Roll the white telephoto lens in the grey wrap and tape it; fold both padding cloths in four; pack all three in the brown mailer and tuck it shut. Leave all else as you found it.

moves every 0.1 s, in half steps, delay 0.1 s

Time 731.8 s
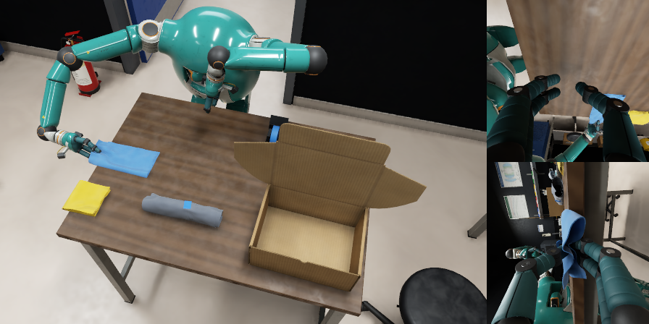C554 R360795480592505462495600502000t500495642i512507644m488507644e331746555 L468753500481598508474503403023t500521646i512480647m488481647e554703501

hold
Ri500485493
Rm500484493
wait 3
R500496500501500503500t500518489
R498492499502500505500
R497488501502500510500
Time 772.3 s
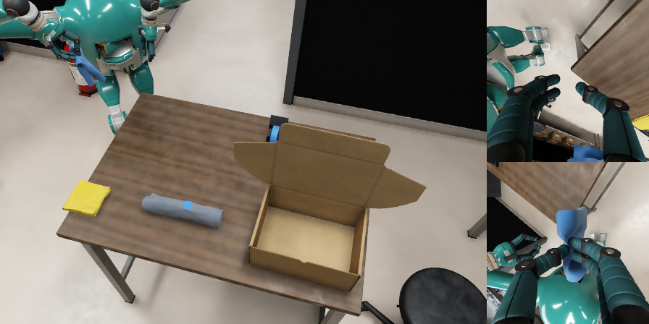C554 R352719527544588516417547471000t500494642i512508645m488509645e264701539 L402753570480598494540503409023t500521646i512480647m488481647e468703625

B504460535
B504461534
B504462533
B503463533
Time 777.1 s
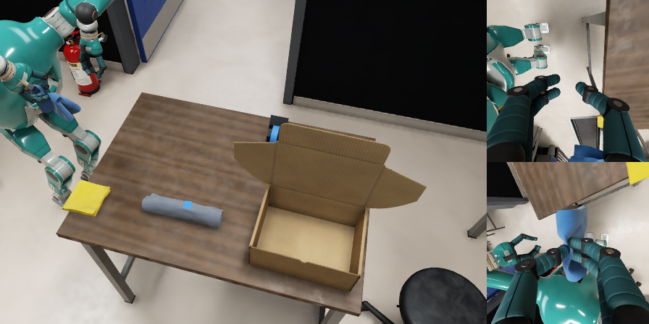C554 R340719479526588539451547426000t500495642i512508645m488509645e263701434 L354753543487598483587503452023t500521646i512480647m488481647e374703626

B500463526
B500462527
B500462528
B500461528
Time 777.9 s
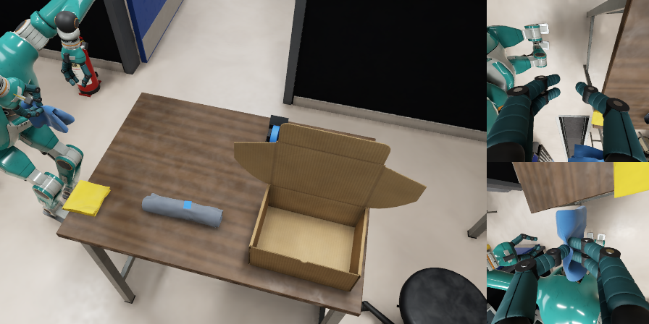C554 R339719463519588543464547419000t500495642i512508645m488509645e270701407 L343753529490598481594503467023t500521646i512480647m488481647e348703614

B500460529
B500459530
B500459530
B500458529
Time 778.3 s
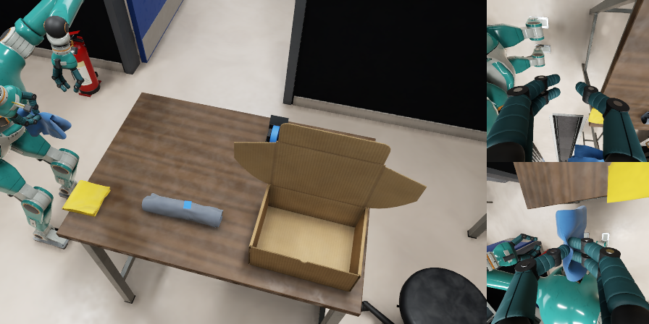C554 R340719456515588544471547416000t500495642i512508645m488509645e276701393 L337753521492598481597503475023t500521646i512480647m488481647e335703607

B500459529
B500458530
B500459530
B500459529
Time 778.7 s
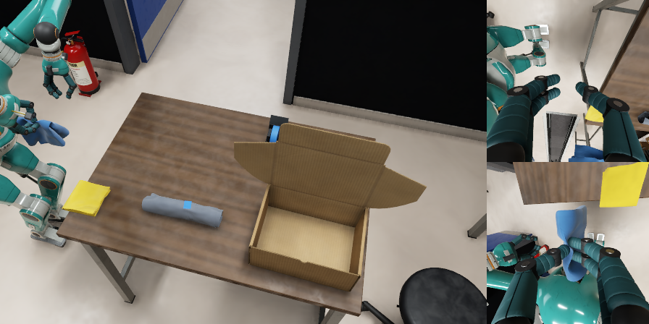C554 R341719447511588545479547414000t500495642i512508645m488509645e283701379 L332753512494598480599503484023t500521646i512480647m488481647e323703597

B500460528
B500460528
B500461528
B500461528
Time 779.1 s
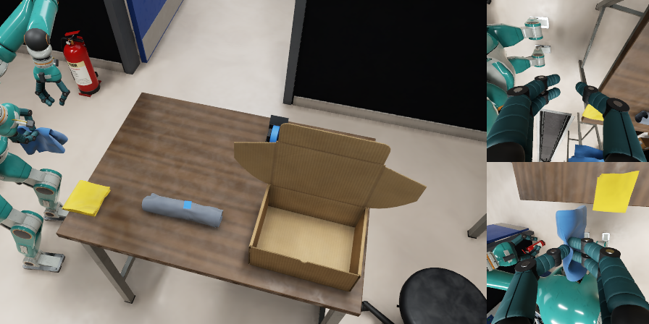C554 R343719439507588546486547413000t500495642i512508645m488509645e291701366 L329753503495598480600503493023t500521646i512480647m488481647e312703587

B500461528
B500462528
B499463527
B499464526
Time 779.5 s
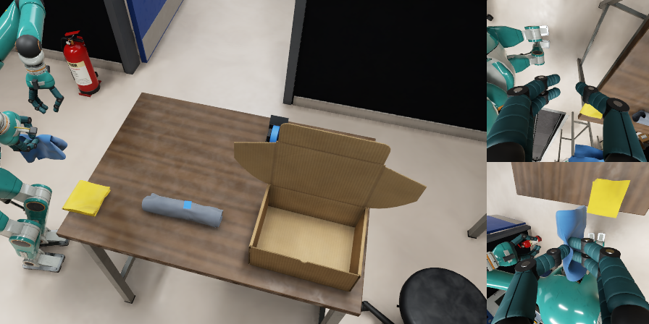C554 R345719432503588547494547412000t500495642i512508645m488509645e300701355 L326753495497598479600503501023t500521646i512480647m488481647e302703577

B500464525
B500465525
B500466524
B500467523
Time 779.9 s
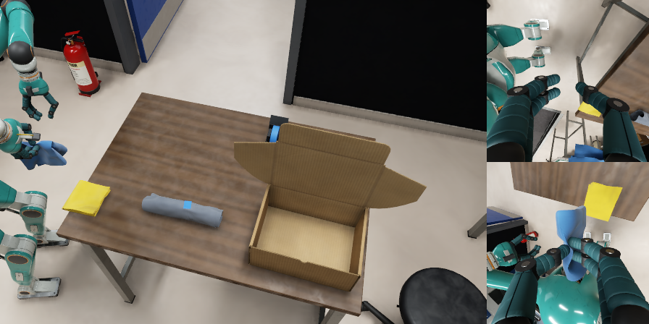C554 R348719425499588547501547412000t500495642i512508645m488509645e309701345 L324753486499598479600503509023t500521646i512480647m488481647e294703566

B500469522
B500470522
B499471521
B499472520
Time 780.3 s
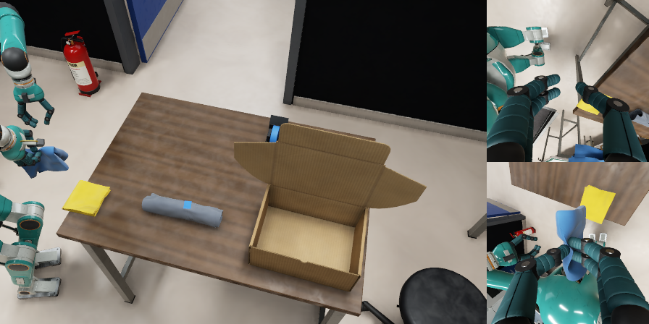C554 R351719420497588547506547412000t500495642i512508645m488509645e317701337 L323753480500598479599503515023t500521646i512480647m488481647e287703556

B500473519
B500475518
B500476517
B500477516
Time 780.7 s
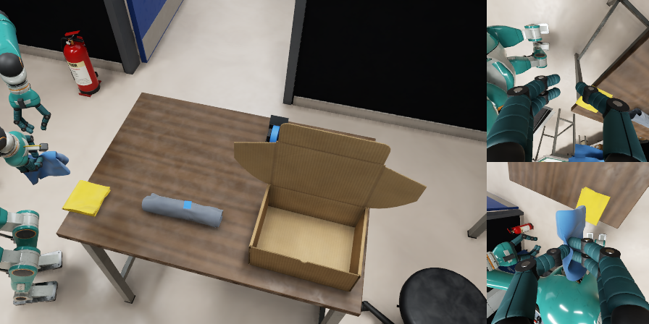C554 R354719415494588546512547412000t500495642i512508645m488509645e325701330 L322753472501598479598503521023t500521646i512480647m488481647e282703548

B500479515
B499481514
B499483513
B500484512
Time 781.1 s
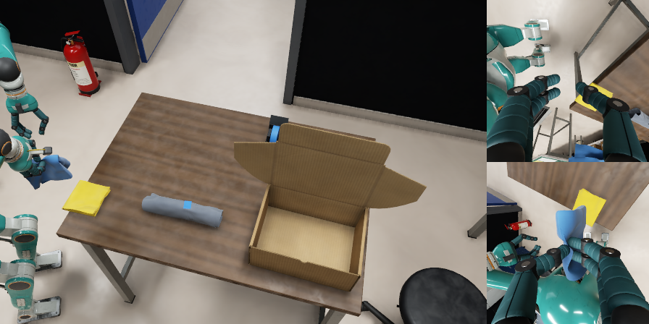C554 R356719411491588546516547413000t500495642i512508645m488509645e331701325 L322753467502598479597503526023t500521646i512480647m488481647e278703541

B500485511
B500486509
B500488508
B500490507
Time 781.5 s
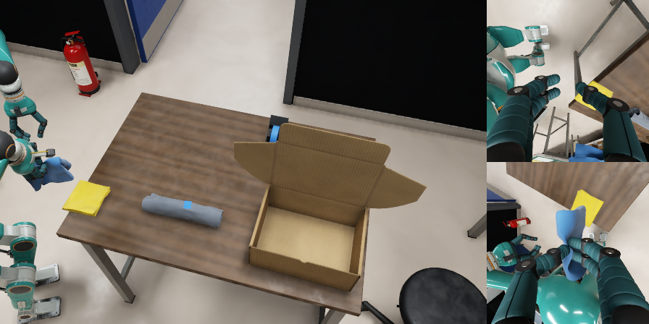C554 R358719409490588546519547414000t500495642i512508645m488509645e336701322 L322753464503598479596503529023t500521646i512480647m488481647e276703536

B499492506
B499494505
B500495504
hold
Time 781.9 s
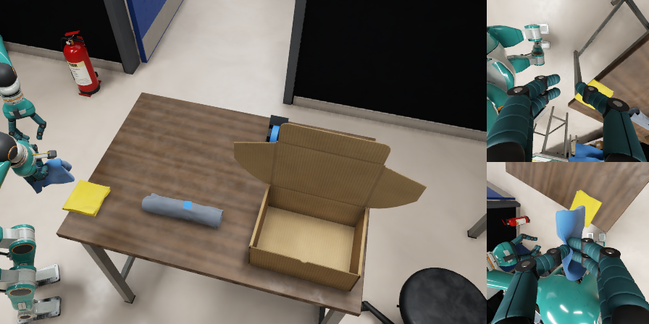C554 R359719407489588545520547414000t500495642i512508645m488509645e338701320 L322753462503598479595503531023t500521646i512480647m488481647e274703533

B500499501
B500499501
B500497503
B499494505
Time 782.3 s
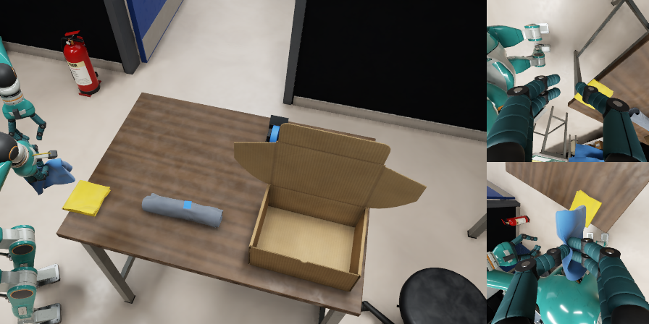C554 R359719407489588545521547414000t500495642i512508645m488509645e339701320 L322753461503598479595503531023t500521646i512480647m488481647e274703532

B498491508
B498488511
B498486513
B498484515
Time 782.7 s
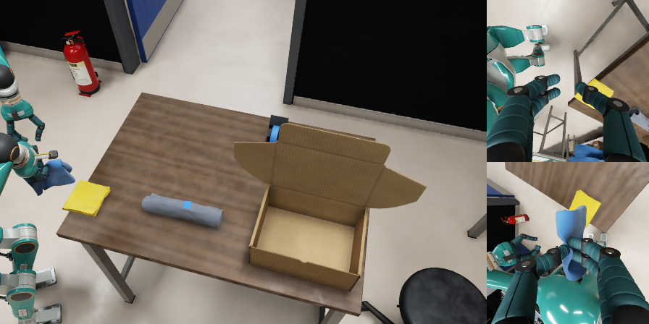C554 R360719407488588545523547415000t500495642i512508645m488509645e342701319 L321753460504598479594503533023t500521646i512480647m488481647e272703529

B498482517
B498479520
B497477522
B497474524
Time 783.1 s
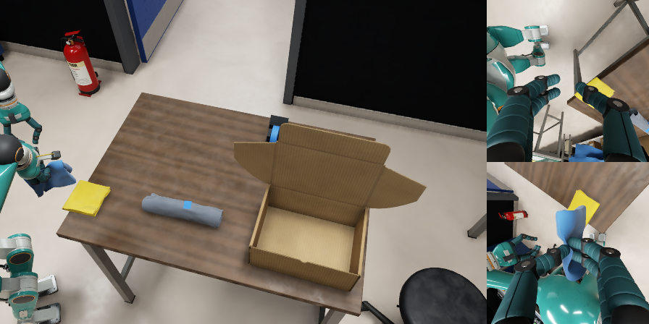C554 R361719405486588544527547416000t500495642i512508645m488509645e348701317 L320753456505598480592503538023t500521646i512480647m488481647e267703523

B496472526
B496471528
B496470529
B497468530
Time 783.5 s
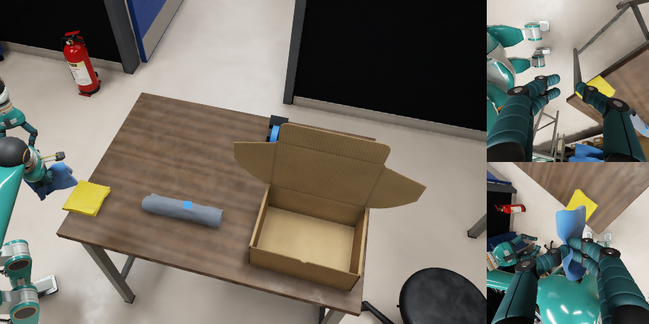C554 R363719403483588543533547418000t500495642i512508645m488509645e357701314 L318753451506598480590503544023t500521646i512480647m488481647e260703513

B496466532
B496464534
B496463535
B496462535
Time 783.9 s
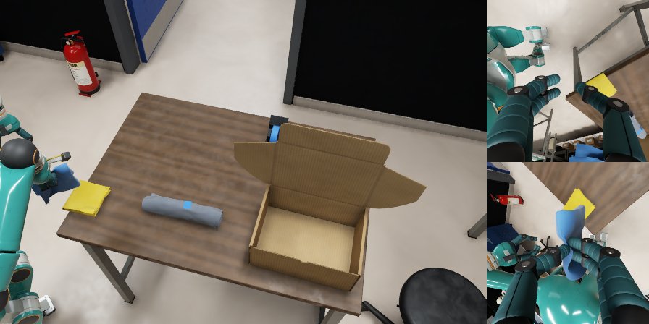C554 R367719400478588541541547422000t500495642i512508645m488509645e369701311 L317753443508598481584503554023t500521646i512480647m488481647e253703500

B495461536
B495461537
B496461538
B496460538
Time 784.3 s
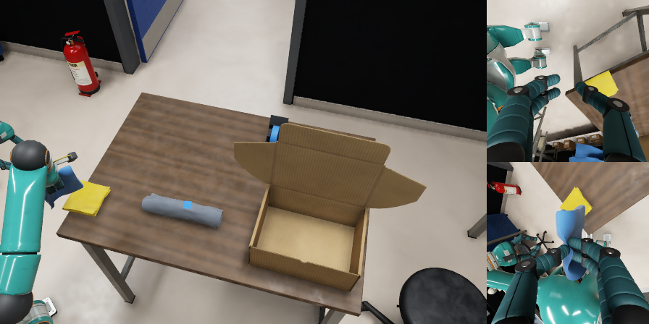C554 R370719398474588539550547427000t500495642i512508645m488509645e382701309 L316753435510598482578503563023t500521646i512480647m488481647e247703485

B496459538
B495460538
B495460537
B495460538
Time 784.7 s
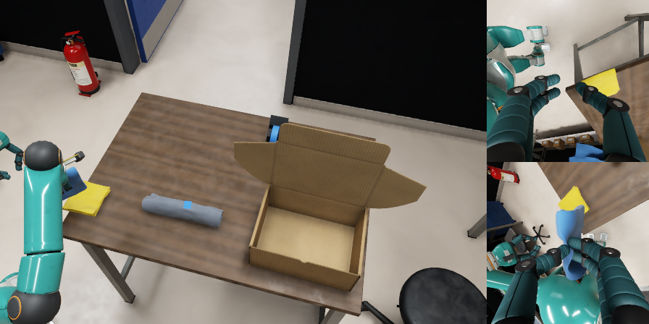C554 R375719396469588535558547433000t500495642i512508645m488509645e396701309 L317753426512598483570503571023t500521646i512480647m488481647e242703468

B496461537
B496462536
B496462536
B496463534
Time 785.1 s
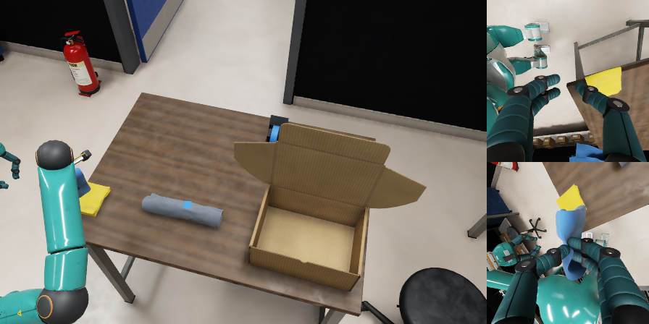C554 R379719394466588532565547440000t500495642i512508645m488509645e410701311 L318753418514598485562503579023t500521646i512480647m488481647e239703451

B496464534
B496466532
B496468531
B496469529
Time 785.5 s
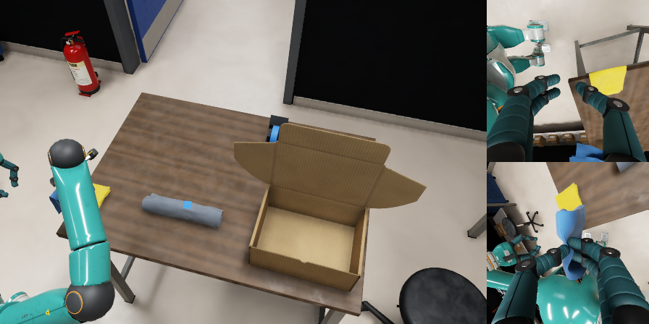C554 R383719393463588528570547446000t500495642i512508645m488509645e423701313 L320753412516598486554503584023t500521646i512480647m488481647e238703436

B496471528
B497473526
B497475524
B497477521
